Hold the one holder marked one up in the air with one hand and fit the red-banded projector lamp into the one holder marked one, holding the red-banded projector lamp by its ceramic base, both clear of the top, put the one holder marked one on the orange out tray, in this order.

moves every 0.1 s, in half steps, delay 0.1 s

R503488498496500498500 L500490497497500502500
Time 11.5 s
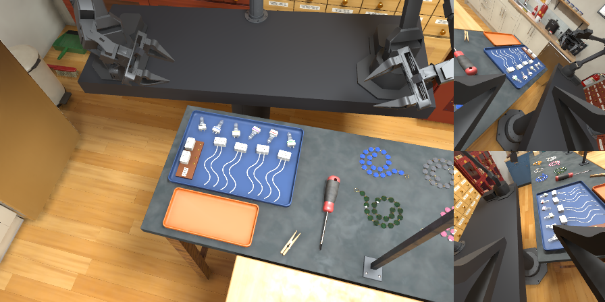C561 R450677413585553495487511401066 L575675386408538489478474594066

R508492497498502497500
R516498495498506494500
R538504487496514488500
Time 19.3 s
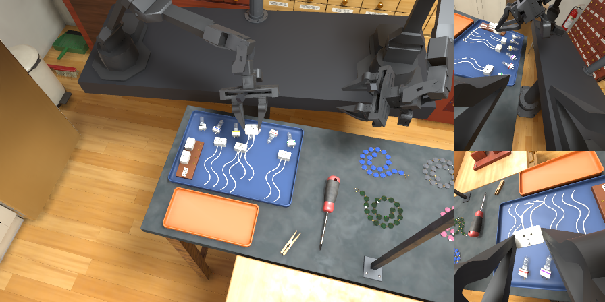C561 R503691375508570429402518507034 L557683387431559541550499587056

R460396514453462499500 L412522499454596491500
R449398507453460499500 L411522497454596493500
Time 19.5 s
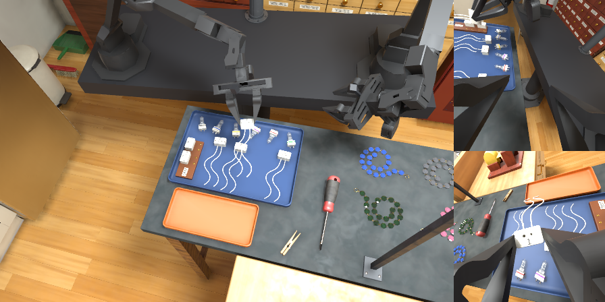C561 R501687376512564424401517498034 L552685387441565548566504575056

R443400505454454501500 L409522495453596496500
R435400506453450502500 L409524495453596496500
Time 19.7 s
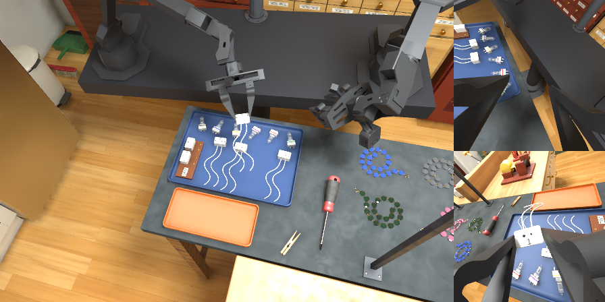C561 R498683377520556419402515485034 L545687387456572554583510554056

R429404511454442501500 L408526497455596495500
R428408519457436501500 L409530495455596495500
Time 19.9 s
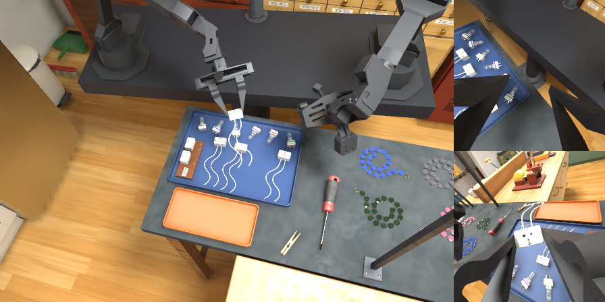C561 R492676378534545417406509467034 L537691387475580554596515523056

R426420526471436495500 L414534495455596492500
R424430530484438490500 L423540493458594490500
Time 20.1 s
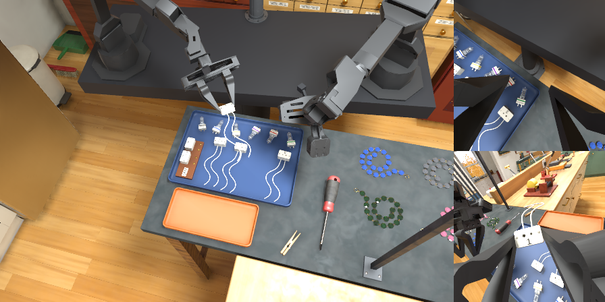C561 R488673379545539419411506454034 L532694387487585551599514502056

R430440530497442487500 L433548492466586486500
R437448530506444488500 L444554494475572484500
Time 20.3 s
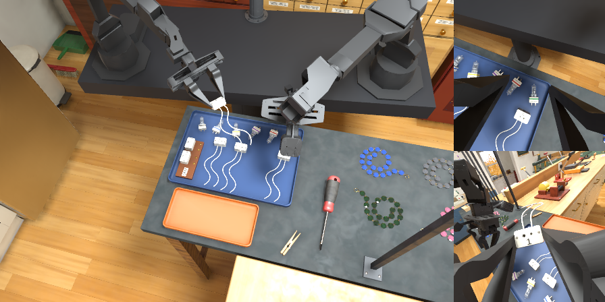C561 R483670381558536427420506440034 L526698387502590543596510475056

R455460523504442502500 L459546494483550488500
R469472519499436521500 L475532494489530493500
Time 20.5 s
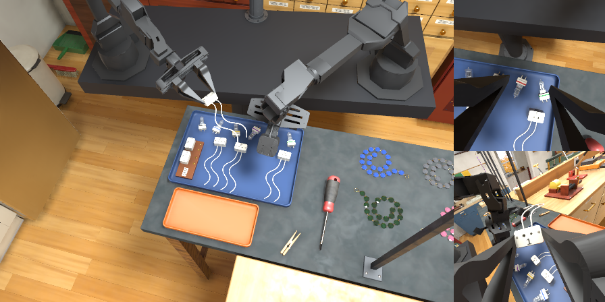C561 R477667383572536440433511426034 L521705387517592535589502454056

R481484515493432539500 L485512494
R491484507491434546500
